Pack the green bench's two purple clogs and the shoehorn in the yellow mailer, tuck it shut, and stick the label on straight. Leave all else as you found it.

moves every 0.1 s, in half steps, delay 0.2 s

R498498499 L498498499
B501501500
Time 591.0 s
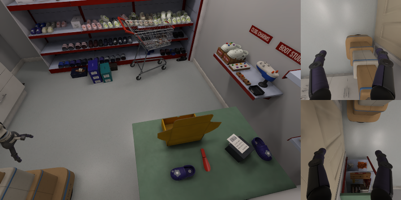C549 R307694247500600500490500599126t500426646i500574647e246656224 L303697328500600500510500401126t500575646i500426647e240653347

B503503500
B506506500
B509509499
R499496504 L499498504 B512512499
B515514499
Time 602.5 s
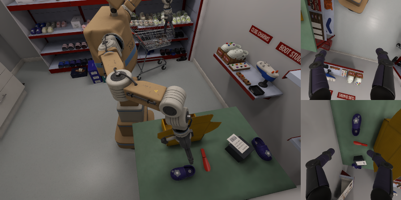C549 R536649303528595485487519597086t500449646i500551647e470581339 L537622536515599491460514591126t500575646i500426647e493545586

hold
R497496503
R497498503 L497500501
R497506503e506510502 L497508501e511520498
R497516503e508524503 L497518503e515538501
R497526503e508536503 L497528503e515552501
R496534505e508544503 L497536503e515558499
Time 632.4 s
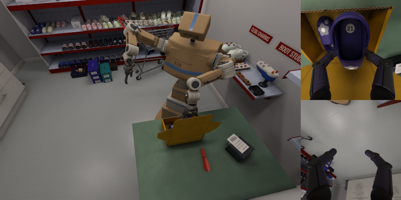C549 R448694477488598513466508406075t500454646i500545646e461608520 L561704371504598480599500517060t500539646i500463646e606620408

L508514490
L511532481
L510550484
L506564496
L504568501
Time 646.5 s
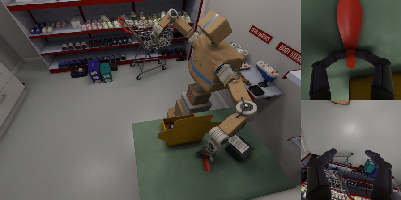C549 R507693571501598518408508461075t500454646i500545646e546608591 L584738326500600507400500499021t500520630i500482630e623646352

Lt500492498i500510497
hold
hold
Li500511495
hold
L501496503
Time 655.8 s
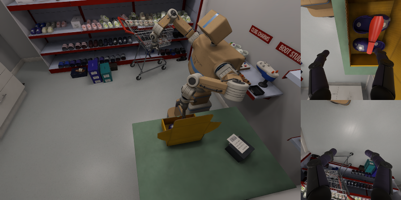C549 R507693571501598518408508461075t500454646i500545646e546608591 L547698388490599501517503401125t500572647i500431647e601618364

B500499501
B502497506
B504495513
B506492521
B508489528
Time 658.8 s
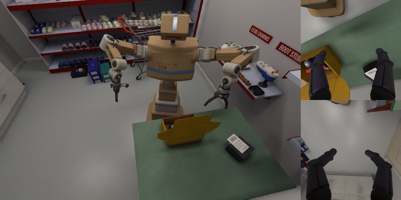C549 R430693424483598507507508401075t500454646i500545646e425608468 L616698403495599491599503484126t500575646i500426647e657618447

B514480549
B512483542
B510486535
B508489528
B506491521
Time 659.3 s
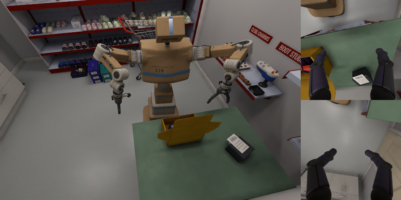C549 R437694397482598504526508404075t500454646i500545646e423608439 L624698412497599490600503503126t500575646i500426647e654618463

B504494513
B502497506
hold
hold
hold
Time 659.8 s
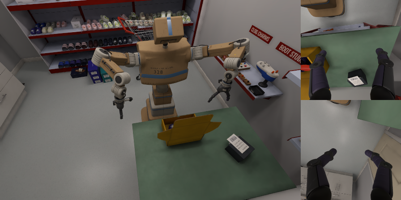C549 R440694388482598502533508406075t500454646i500545646e423608429 L626698416498599490599503510126t500575646i500426647e653618469

hold
R503496497499492497500t500503500i500496500 L499490491497506503500t500497500i500504500
R506492494498484495500t500512500i500488500 L497482478494514506500t500488500i500512500
R513488488498474493500t500512500i500488500 L496470463488522509500t500488500
R519486483497466490500t500512500i500488500 L496462450483530511500t500490499i500510499
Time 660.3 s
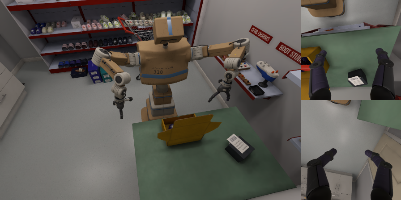C549 R440693388483598502535508407073t500455646i500545646e423608429 L626697415497599490600504508126t500574646i500427647e653618469

R524484479493456489500t500512500i500488500 L497454431478538515500t500493500i500510500
R526480473492448487500t500512500i500488500 L496446416472544518500t500495500i500511500
R530478468490442486500t500506500i500489500 L491444406468548518500t500495500i500512500
R533476467488440487500t500505500i500495500 L488448400466550520500t500494500i500511500
R535476466485440488500t500502500i500499500 L484458401466552520500t500493500i500511500
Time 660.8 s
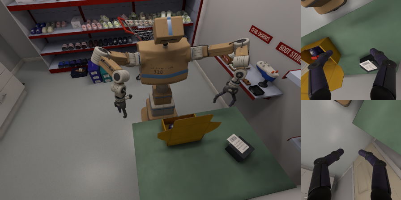C549 R446690382492599494565500424034t500475646i500526646e422607431 L625687398480595477596515478095t500557646i500445647e652617468

R535476466483440488500t500506498i500495498e490510499 L478470405464552517500t500492500i500512500
R536476464481440487500t500501500i500499500e486522493 L473484414464552513500t500492500i500512500
R539474463479440486500t500504499i500495499e491522490 L470494422465548509500t500492500i500512500
R542474460479442488500t500506498i500491497e496522486 L468502434468542508500t500492500i500512500
R544476458479442488500t500499501i500501501 L470506447472534507500t500492500i500512500
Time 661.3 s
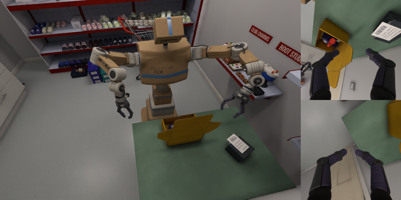C549 R456684372511598481594484470020t500482645i500519646e419609432 L619678372452581467572515432066t500546646i500463647e644620455

R548480460479440486500t500496501 L472514460479522505500t500488500i500511500
R551482458479438486500i500505502 L474516472486514504500t500488500i500506500
R550486460479440488500 L481510487t500488500i500504500
R548490460476440489500 Lt500497499i500503499
R547494462475442491500 Lt500497499i500508498
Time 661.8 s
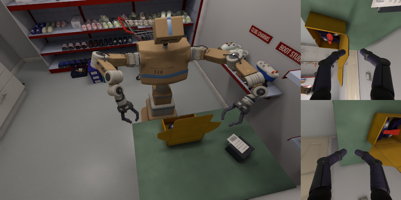C549 R469679360534591476593472526021t500481646i500518646e420613428 L612680358439571466550501413035t500531646i500479647e635628443

R549496464474442491500 Lt500495500i500500499
R549498464472442490500 L501498504498500499500t500496501i500498501
R549498462470444489500 L499498504t500496500
R549500464468448489500 Lt500498499i500504499
R547504468468452489500 Lt500498500i500499500
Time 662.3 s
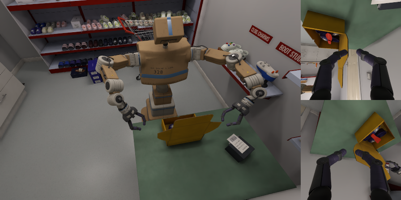C549 R483678350553582481562477575022t500480646i500519646e429617421 L611681358439571465549500413023t500522646i500482646e635629443

R543506473472458490500 Li500499500
R538508477475468491500
R533510484481478493500
R527512488487486495500
R516506497493492495500
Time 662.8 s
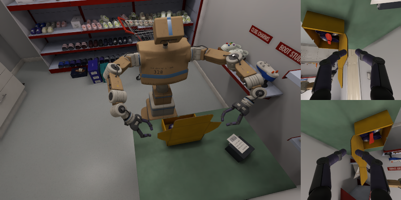C549 R495679341567573487525495597022t500480646i500519646e439625414 L611681357439571465549500413021t500519646i500482646e635628443

hold
hold
R497498503500502500500
hold
hold
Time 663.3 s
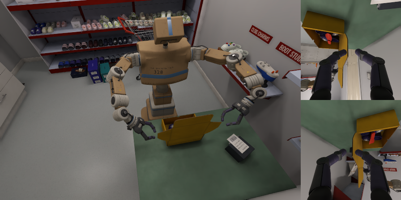C549 R499681339570570488517500598022t500480646i500519646e443629412 L611681358439571465549500413021t500519646i500481646e635628443

hold
R500496506
hold
L497498508
hold
R498498506
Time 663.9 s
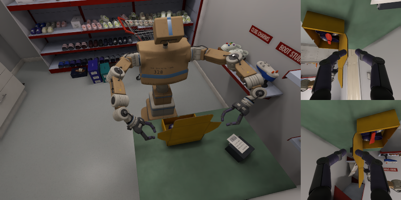C549 R499681339570571487518500598022t500480646i500519646e443629412 L611681358439571465549500413021t500519646i500481646e635628443

hold
hold
R504498506 L483498505
R512500508 L469498504
R526500511 L459500502
R538500511t500504500i500495500 L454500499t500495500i500505500
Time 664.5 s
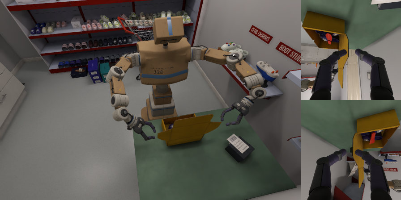C549 R499681339570571487518500598022t500480646i500519646e443629412 L610681358439571465549500413021t500519646i500481646e636628443

R545500512 L453500496
R539500510t500504500i500495500 L459498496t500495500i500505500
R529498508t500504500i500495500 L468498499t500495500i500505500
R519496507t500504500i500495500 L478498501t500495500i500505500
Rt500504500i500495500 L489498502t500495500i500505500
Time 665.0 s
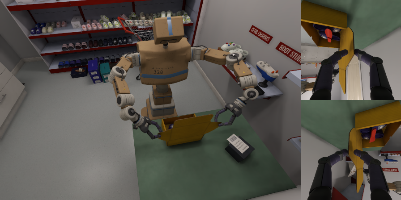C549 R509682341570571487518500598014t500484646i500515647e446628411 L599682356439571465549500413012t500514646i500486647e634628442

R500498506t500504500i500495500 Lt500495500i500505500
R498498506t500504500i500495500 Lt500497500i500505500
Rt500504500i500499500 L498496506500498500500t500497498i500505498
R499498510500504500500t500505498i500492496 L497498509500494500500t500491495i500513493
R498500516500510500500t500510495i500483491 L495498515500488500500t500485492i500521488
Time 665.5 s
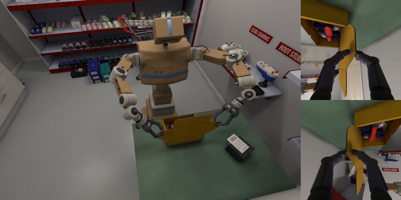C549 R511682341570571487518500598002t500490646i500509647e447628411 L597682356439571465549500413001t500509647i500491647e633628442

R500498525500520500500t500514492i500476487 L491496525500480500500t500484492i500522488
R501498534500528500500i500478488 L487496531500474500500t500484492e542498536
R507496541500532500500t500515492i500478488e455480518 L479496535500468500500
R513496541500534500500i500479489 L473496535500466500500
R522496540500536500500 L466496530500466500500i500520489
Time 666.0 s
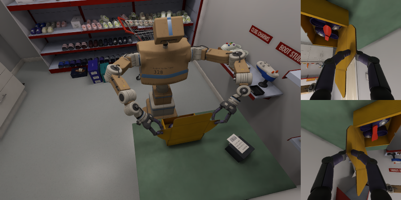C549 R511682345567571478531500595000t500491645i500506646e438625414 L595682360444571457561500421000t500508646i500493646e642628448

R530498536501536498500 L459498526499464502500
R534498531501534498500 L457498519499464502500
R534498529500536500500 L456496516500464500500
R536498525500534500500 L458496511500466500500
R536498523501530498500t500513494i500477487 L459498509499468502500
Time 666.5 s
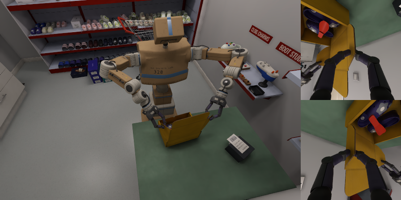C549 R516682353557571458560500580000t500492645i500506646e432621417 L589682366461571441584500445000t500508646i500494646e647627454

R533502526499526497500 L459502513497472501500
R527510533497520497500 L463508521496478501500
R519520543495514496500 L470518532493484502500
R511530548493510495500 L477528541492490504500
R504542554493504495500e505516493 L483542549490496503500e502518494
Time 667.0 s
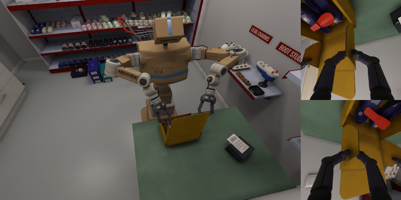C549 R522683359544569442580500561000t500492644i500507647e441618416 L580683369478569431595499470000t500507645i500493646e639624448

R499552557492500493500e497526490 L486552552490500503500
R498564552492498493500e497542484 L490564547490502503500
R499570546492496493500e491554482 L490572541490502503500t500487494i500523487
R499572538492496493500 L492574535490502503500
R499566527491498495500t500512495i500475485 L492568529490502503500
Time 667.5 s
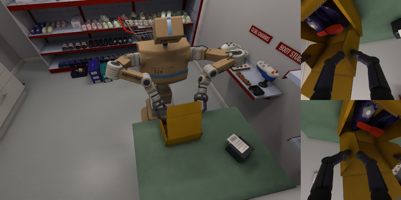C549 R521693371544561434583500556000t500493644i500508647e442622414 L576693381480562424597500474000t500506644i500492647e641629447

R500552519493498495500 L495556520493500502500
R502536511497498497500 L498540512496500501500
R502506505500498500500 L497510503500502500500
R504480499503498503500 L496484499504502499500
R505458493507498505500 L498462493507502498500
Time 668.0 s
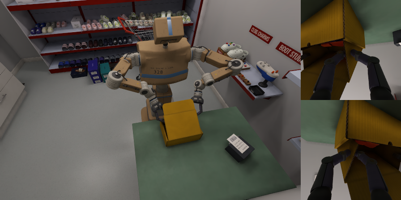C549 R521708377548554431582500557000t500493644i500508647e439637411 L575707387479554419597500475000t500506644i500492647e645646448

R507450487509498505500t500509496i500480489e512448508 L500454487510502497500t500491496i500518490
R505450485509500505500t500503499i500493497e511448510 L502454484510502495500t500497499i500506498
R503458484507500505500t500499500i500501500e507462509 L503462484510500495500t500501500i500499500
R500468487505500504500t500497500i500503500e499474508 L505470487508500496500t500503500i500497500
R497480490t500496500i500505500e496486505 L505482491t500504500i500495500
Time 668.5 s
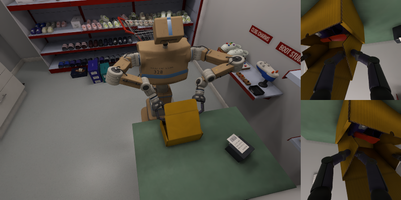C549 R521699374546559433582500557000t500492645i500508647e441628413 L576699384479558422597500474000t500507645i500492647e643636447

R498490495t500487500i500514499 L503490497t500512500i500488499
R498496499502500501500t500486500i500511499 Lt500514501i500490500
R499498502t500487500i500507499 Lt500508501
Rt500495501i500502500 L499498502i500498500
Rt500504501 Lt500499500
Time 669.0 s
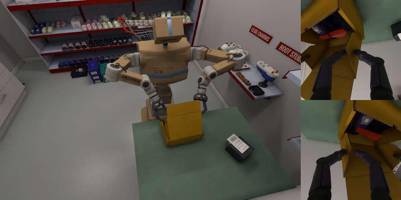C549 R521695372545561435582500557024t500478645i500519647e440624414 L577695382479561424597500474021t500519645i500482646e642631448

hold
Rt500505500 L499498502
R497498503 L500498500
hold
hold
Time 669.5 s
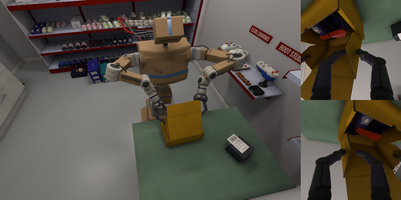C549 R521695372545562435582500557026t500478646i500521647e440624414 L577695382479561424597500474025t500521646i500480647e642631448

hold
R492506516499490502500 L496506522503504499500
R482516532501482503500 L494514542504510499500
R471522545503474503500 L493520557504514499500
R460520547504470501500t500501500i500498500 L498520561503516499500
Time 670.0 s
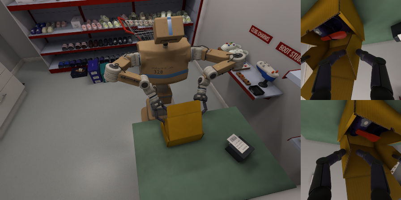C549 R520696374547562437580500560025t500479646i500521647e438624414 L577696384478562425596500472025t500521646i500480647e643632448

R437502533504470501500i500499500 L523508555503520499500
R421478519505472498500 L553494542504522501500t500495500i500505500
R446452521515490486500 L574480507509516512500t500491500e574522609
R485436531529512476500 L578478470515504522500t500496500i500505500e547514584
R512430532540524472500 L573490430522494533500t500496500i500505500e515508531
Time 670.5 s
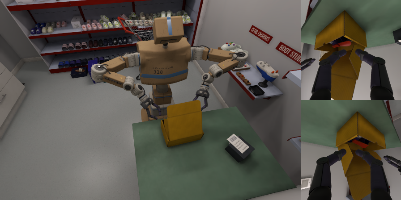C549 R505697382560564453564497577024t500480646i500520647e414631423 L583699397466565432590502457020t500518646i500482647e655638462

R524430529545528467500e504462514 L560502402528488542500t500499500i500501500
R532430528550530467500 L542510387530486542500t500495499i500506498
R539428528550530467500 L525518386529486538500t500498500i500503500
R546430527549528469500 L509528389527486533500t500496498i500508497
R556426526550528467500 L495532388524484528500t500501501i500499501
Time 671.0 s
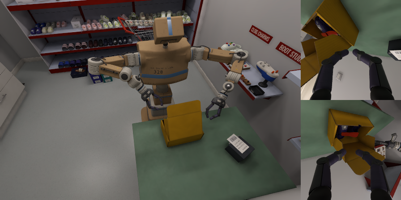C549 R510679390568563462572453551024t500480646i500520647e409623430 L599699375449565443586539468006t500511645i500488646e659641467

R570428523549528464500 L471542396523486519500t500501501i500499501
R584432519549526462500e551478476 L449548410523488514500
R592446511549524464500e560484468 L431550442524492511500
R595458502551526465500e566496462 L421548470526496509500
R589470495552526467500e565510461 L431534493520498505500
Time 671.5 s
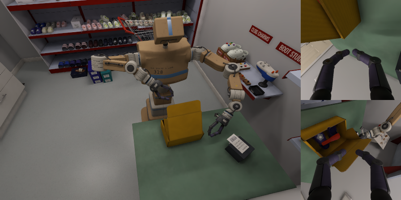C549 R529661396578556471559420505024t500480646i500520647e418616427 L593710348441565452578561488005t500512646i500489646e638648442

R584478489552526467500e562520462 L444520502511500504500
R577486487550524471500e559526466 L471508505
R571492485548522472500e554532468
R563498484542518477500
R553502483536516481500 L500496506
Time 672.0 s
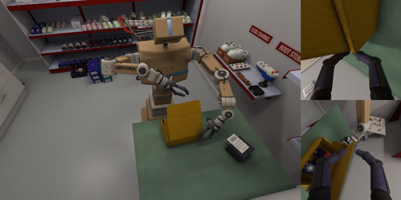C549 R552655393586546476532417455024t500480646i500520647e435617418 L580717346439568460575566496005t500512646i500489646e619653432

R539506484526512486500
R530508487516508491500
R515506493508504496500
hold
hold
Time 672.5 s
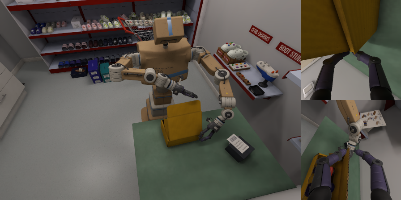C549 R564657389589541478516429432024t500480646i500520647e446624413 L580717346439568460575566496005t500512646i500489646e619653432

hold
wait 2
L497496508
hold
hold
L498496506
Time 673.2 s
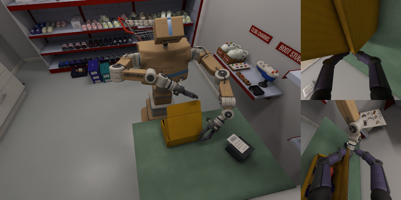C549 R564657389589541478515429431024t500480646i500520647e446624413 L580717346439568460575566496005t500512646i500489646e620653432

hold
R499498502498500499500
R501506496492500497500 L499496510
R501516490487500495500t500505500i500495500 L497496516
R501524485480500495500 L496496518
R501528485474500495500t500505500i500494500 L496496518
R501528485470500494500t500505500i500494500e503536491 L496496518
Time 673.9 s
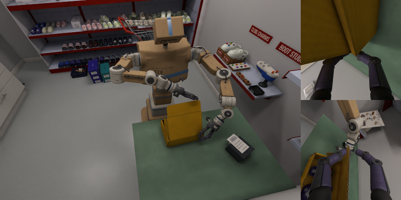C549 R565660387589537475514424436019t500483646i500518647e446626412 L580717348439568460575566496005t500512646i500489646e622653433

R502526488467500492500t500505500i500494500e499542491 L494496517
R501520492467500492500t500505500i500494500e498538493
R498514493468500493500t500505500i500494500
R497506497469500491500t500501500i500497500
R497504501469500491500t500506497i500487494 Li500499500
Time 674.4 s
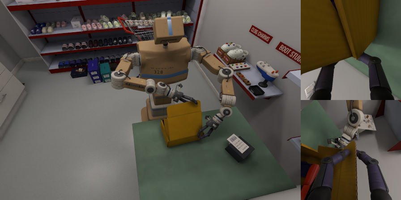C549 R566666383591524467509409460003t500490646i500510647e446635410 L579717350439568460575566496005t500512646i500489646e626652435

R498506506465500492500t500514493i500475486
R497508509460500492500t500519489i500467479
R495512513457500491500e507556498
R495514513453500490500e513562500
R495518513451500489500i500469480e516568503
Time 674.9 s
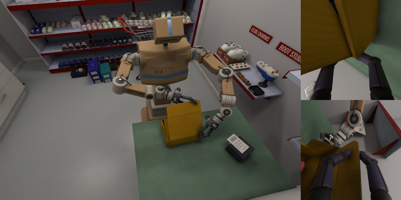C549 R565668384592506462503401490000t500492645i500510647e445646409 L579717350439568460575566496006t500512646i500489646e626653435

R495522515447502488500i500468480e521574507
R495524513449502488500
R496526511451502489500
R497530508455500490500
R498532506461500490500
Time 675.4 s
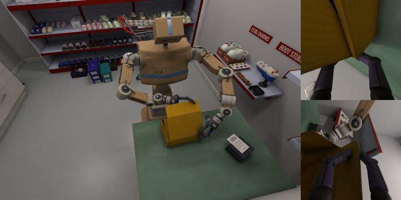C549 R565673387592482465493405532001t500493645i500510647e449662410 L579717350439568460575566496006t500512646i500489646e626652435

R497534501477500494500 Li500500501
R499536497t500516492i500468480
R499536491
R500536487e516520508
R501530485
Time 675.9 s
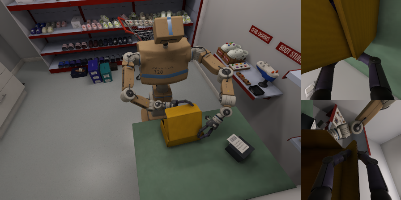C549 R565681388590469471488415552000t500494644i500508646e454675414 L579717350439568460575566496006t500512646i500488647e626652435

R503524484 Li500501499
R503518486
R501510492t500516491i500471483
hold
R499498502504500501500t500512493i500478488
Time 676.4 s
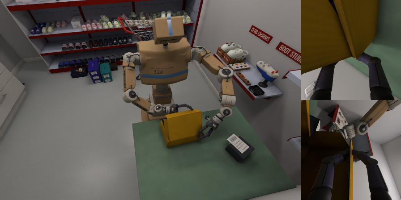C549 R565688384590469471488416552000t500494645i500507645e457680416 L579717350439568460575566496006t500512646i500489647e626653435

R497490509518500504500t500504498i500492497
R496484518532500507500t500499500i500501500
R494478523543500511500t500497500i500503500
R494474528549498511500t500495500i500504500e464444481
R494472536554498510500t500482501i500516500e468438482
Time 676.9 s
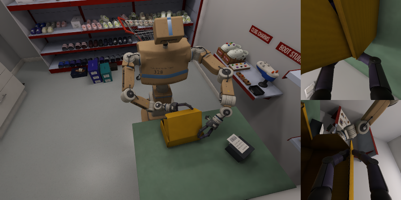C549 R565686386591477466491408539001t500492645i500510646e454677415 L579717350439568460575566496006t500512646i500489647e626653435

R492470542555500511500t500473501i500531499e467434484
R490468545557500514500t500477501i500532498e471426486
R490462545559498512500t500487500i500516499e477412488
R494456536559498512500i500502500e486392491
R495452520557498512500i500495501e492382497 Le491504497
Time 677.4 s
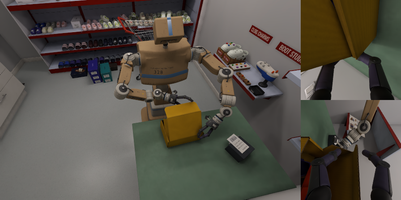C549 R563680396592505462502400491060t500464646i500541646e446662410 L579717350439568460575566496006t500512646i500489647e626653435

R499452504547500512500
R500456494533500509500
R500470494520500505500
hold
hold
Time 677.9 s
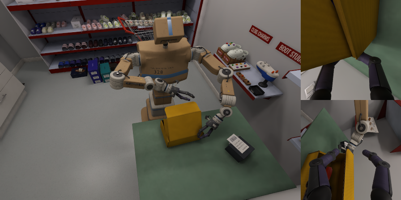C549 R562669398591527469510412453060t500462646i500538646e444636410 L579717350439568460575566496006t500512646i500489647e626653435

hold
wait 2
R500478489506500502500
R500462475511500504500
R504466459516502508500
R507486451518504509500
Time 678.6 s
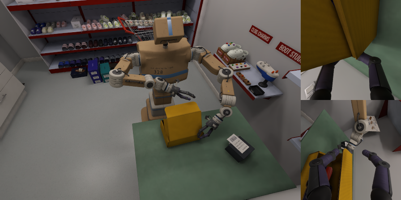C549 R563667396591530470511415449060t500462646i500538646e444633411 L579717350439568460575566496006t500512646i500489647e626653435

R506508466516506508500e522492499 Li500500499
R500526487513506507500e518500498
R498536506509504505500
R497538514507502505500
R497540516507502505500t500499500 Li500500501
